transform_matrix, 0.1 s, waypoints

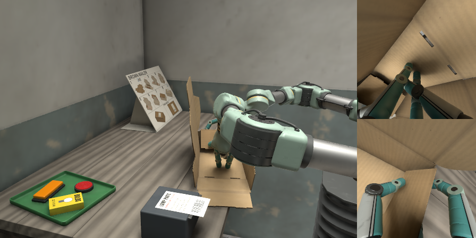R 649 -141 864, 67 26 -70, 36 -93 0, 48, tips 0 -35 146, 26 18 146, -22 18 145. L 546 12 842, 12 -31 -94, -11 94 -32, 29, tips 0 -33 130, 12 -12 156, -15 -8 156. Base. Camera 277 908 1286, 42 -86 -29, -90 -44 0
right matrix: 0.653 0.360 0.666 0.649 0.250 -0.933 0.260 -0.141 0.715 -0.003 -0.699 0.864; gripper: 0.048; thumb: 0.000 -0.035 0.146; index: 0.026 0.018 0.146; middle: -0.022 0.018 0.145
left matrix: -0.986 -0.115 0.120 0.546 -0.146 0.941 -0.306 0.012 -0.078 -0.320 -0.944 0.842; gripper: 0.029; thumb: 0.000 -0.033 0.130; index: 0.012 -0.012 0.156; middle: -0.015 -0.008 0.156
base: 0.000 0.000 0.000

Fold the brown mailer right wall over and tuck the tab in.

right matrix: 0.658 0.354 0.665 0.633 0.246 -0.935 0.255 -0.149 0.712 -0.004 -0.702 0.872; gripper: 0.046; thumb: 0.000 -0.033 0.146; index: 0.025 0.015 0.145; middle: -0.024 0.016 0.145
left matrix: -0.987 -0.113 0.115 0.544 -0.142 0.946 -0.292 0.012 -0.076 -0.305 -0.949 0.831; gripper: 0.037; thumb: 0.000 -0.033 0.131; index: 0.029 -0.011 0.157; middle: -0.016 -0.008 0.156
